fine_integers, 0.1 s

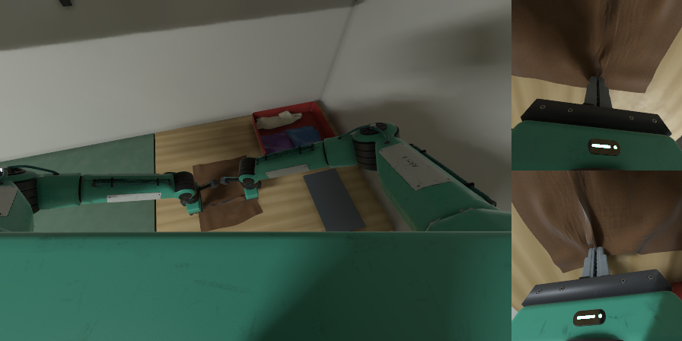R 459 28 20, 0 3 -100, 97 24 1, 3. L 405 229 19, 1 -3 -100, -97 -24 0, 2. Base. Head 0 60. Camera 122 2 815, 50 0 -87, 0 -100 0
45874,2815,1973,-19300,-24532,-345,287,40535,22887,1888,24651,-19197,309,234,0,0,0,-9,10463

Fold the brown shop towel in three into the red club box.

45973,2802,2582,-19286,-24532,-329,168,40630,22870,2485,24656,-19199,314,116,11,-15,-4,6,10464
